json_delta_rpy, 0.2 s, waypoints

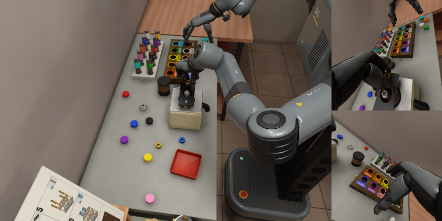R 489 -260 997, 1 0 -100, 100 -1 1, 96, tips 17 -13 122, 29 106 123, 6 107 125, -18 107 121. L 509 -1 976, -2 1 -100, -68 73 2, 16, tips 15 -29 123, 25 -61 124, 6 -62 124, -13 -42 56. Base. Camera 472 717 1642, 12 -64 -76, -99 -16 -2

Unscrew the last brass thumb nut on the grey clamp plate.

{"right": {"position": {"x": 0.2, "y": -1.2, "z": -0.9}, "rotation": {"roll": 0.1, "pitch": 0.0, "yaw": 0.0}}, "left": {"position": {"x": 2.4, "y": -0.2, "z": -1.1}, "rotation": {"roll": -0.3, "pitch": -0.4, "yaw": 27.0}, "grip": 0.01, "thumb": {"thumb_x": 3.2, "thumb_y": -19.3, "thumb_z": -5.4}, "index": {"index_x": -0.9, "index_y": 8.6, "index_z": -2.8}, "middle": {"middle_x": 0.0, "middle_y": 7.2, "middle_z": -3.0}, "ring": {"ring_x": 0.1, "ring_y": 0.0, "ring_z": -0.1}}, "base": {"forward": -0.1, "left": 0.0, "turn_left": 0.0}}
